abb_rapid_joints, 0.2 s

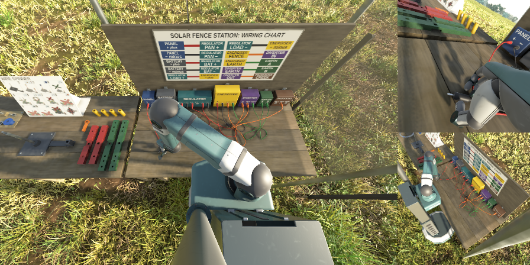R joints -58 66 114 -39 26, 303 435 5, -17 22 -96, 80 60 0, 16, tips 17 26 106, 17 69 107, 6 43 74. Torso joints 786. Base. Head 0 64. Camera 2 173 896, 44 0 -90, 0 -100 0
MoveAbsJ [-57.5,65.6,113.7,-39.3,25.9], vmax, fine, tool0;
g_MoveTo 15.8;
Set_thumb [16.6,25.5,106.4];
Set_index [17.1,69.1,107.1];
Set_middle [6.0,43.4,74.0];
Set_torso [785.7];
Set_base [0.0,0.0,0.0];
Set_head [0.1,63.9];

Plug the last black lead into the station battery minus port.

MoveAbsJ [-57.5,66.8,112.9,-39.8,25.9], vmax, fine, tool0;
g_MoveTo 15.7;
Set_thumb [16.7,25.6,106.4];
Set_index [17.0,69.0,107.1];
Set_middle [6.0,43.5,74.2];
